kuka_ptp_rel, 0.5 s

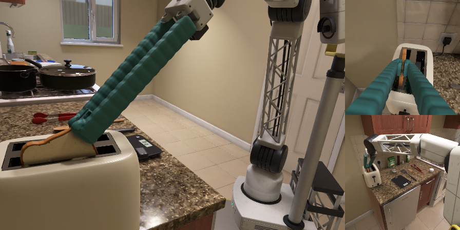R joints -64 12 84 -17 42 31, 557 849 242, 47 52 -71, 69 -72 -7, 1. Torso joints 143. Camera 339 1217 408, 18 -93 -32, -97 -21 8

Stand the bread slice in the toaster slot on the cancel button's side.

PTP_REL {A1 -1.56, A2 -2.59, A3 6.73, A4 -6.72, A5 -5.90, A6 6.75}
GRIP(0.0)
